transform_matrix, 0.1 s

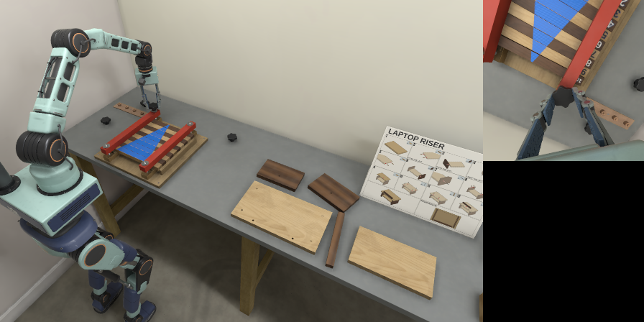R 622 105 128, 0 0 -100, -68 74 0, 42. Base. Camera -329 -909 991, 64 34 -68, 49 -87 2
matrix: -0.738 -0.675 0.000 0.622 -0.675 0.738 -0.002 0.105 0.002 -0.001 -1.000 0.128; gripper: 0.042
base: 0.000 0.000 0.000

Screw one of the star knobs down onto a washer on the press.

gripper: 0.057
